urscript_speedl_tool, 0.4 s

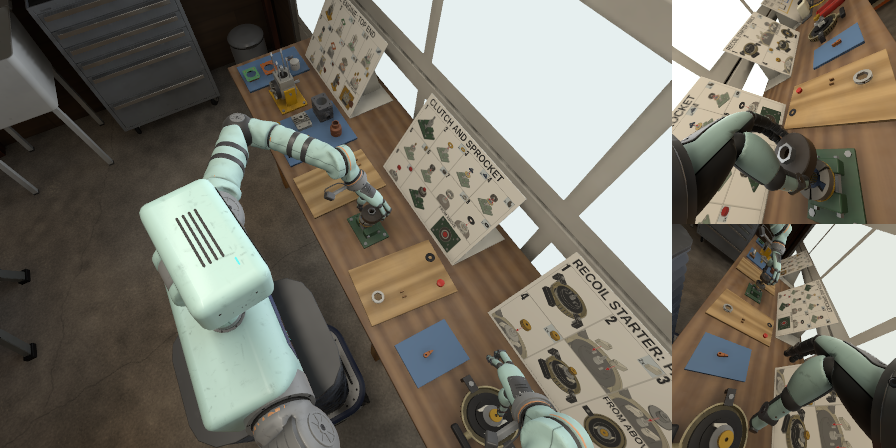R 267 817 73, 0 100 0, 3 0 100, 81, tips 13 -10 103, 18 89 104, 3 90 105. L 46 943 546, 1 100 0, -92 1 40, 54, tips 13 -5 105, 20 -72 105, 5 -71 105. Base. Camera 1950, -5 88 48, 100 6 0

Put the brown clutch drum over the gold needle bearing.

speedl(in_tool([0.001, 0.001, 0.000, 0.00, 0.00, 0.00]), a=5) # right
rq_move(0) # right
set_thumb([0.000, 0.000, 0.000]) # right
set_index([0.000, 0.000, 0.000]) # right
set_middle([0.000, 0.000, 0.000]) # right
speedl(in_tool([-0.021, 0.033, 0.052, 0.00, 0.00, 0.00]), a=5) # left
rq_move(133) # left
set_thumb([-0.003, -0.002, 0.000]) # left
set_index([0.002, 0.001, 0.002]) # left
set_middle([0.000, 0.000, 0.000]) # left
set_base([0.000, 0.000, 0.000])
